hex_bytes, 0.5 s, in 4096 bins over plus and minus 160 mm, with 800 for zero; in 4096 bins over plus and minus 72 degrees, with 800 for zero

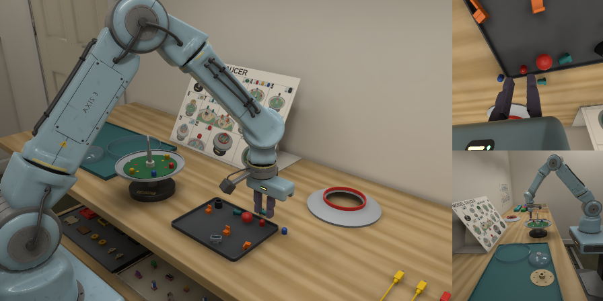R 76 504 806, 0 100 0, -73 0 68, 23. Base. Camera 552, 0 41 91, 100 0 0

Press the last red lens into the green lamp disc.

8077F6951800800800AE8800800800
